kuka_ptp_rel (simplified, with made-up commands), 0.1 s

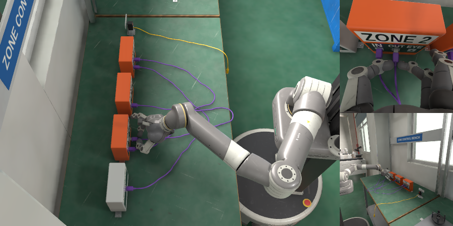R joints -73 87 -92 111 94 72 21, 721 153 904, 64 1 -77, 6 -100 4, 8, tips 0 -18 159, 30 94 176, 0 13 161, -30 95 176. Torso joints 704. Camera 547 765 2192, 4 -50 -87, -100 -8 1

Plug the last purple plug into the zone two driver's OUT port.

PTP_REL {A1 0.24, A2 0.05, A3 0.05, A4 -0.40, A5 0.01, A6 -0.09, A7 0.19}
GRIP(0.0)
SET_thumb({thumb_x 0.0, thumb_y 2.0, thumb_z -1.9})
SET_middle({middle_x 0.0, middle_y -2.5, middle_z -2.5})
